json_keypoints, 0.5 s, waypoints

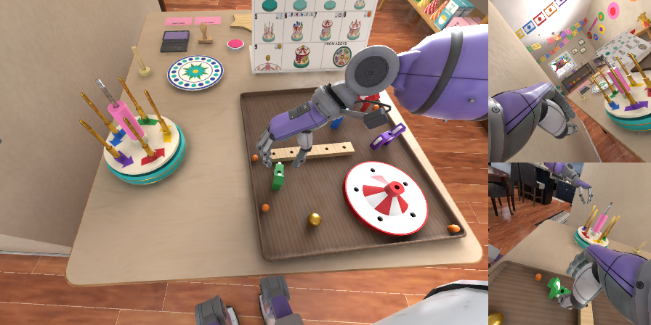R 361 -172 829, -23 10 -97, 39 92 0, 44, tips 15 17 125, 21 76 125, 4 76 125, -12 77 121. L 518 362 909, 43 -24 -87, -76 42 -50, 10, tips 15 -34 125, 21 -60 126, 4 -59 125, -12 -60 122. Base. Head -18 59. Camera 174 -21 1205, 48 -16 -86, -31 -95 0
{"right": {"points": [389.5, -183.8, 944.9, 349.0, -201.0, 828.8, 374.0, -142.5, 828.9], "thumb": [15.4, 17.3, 124.6], "index": [20.8, 76.2, 125.2], "middle": [4.1, 75.6, 125.4], "ring": [-12.4, 77.0, 121.4]}, "left": {"points": [466.4, 391.5, 1012.9, 507.1, 368.6, 901.3, 529.9, 355.8, 916.3], "thumb": [14.7, -34.2, 124.5], "index": [21.0, -59.5, 125.7], "middle": [4.1, -59.3, 125.0], "ring": [-12.4, -60.3, 121.7]}, "base": [0.0, 0.0, 0.000], "head": [-0.318, 1.036]}

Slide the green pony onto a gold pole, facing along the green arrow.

{"right": {"points": [389.5, -183.8, 908.0, 352.6, -192.5, 792.0, 370.3, -151.1, 792.0], "thumb": [14.5, 27.2, 124.7], "index": [20.8, 67.4, 125.2], "middle": [4.1, 65.5, 125.5], "ring": [-12.4, 66.8, 121.4]}, "left": {"points": [466.3, 391.5, 1012.8, 506.9, 368.7, 901.2, 530.0, 355.8, 916.3], "thumb": [14.6, -33.9, 124.3], "index": [21.0, -59.7, 125.7], "middle": [4.1, -59.6, 125.0], "ring": [-12.5, -60.7, 121.8]}, "base": [-0.1, -0.1, 0.000]}
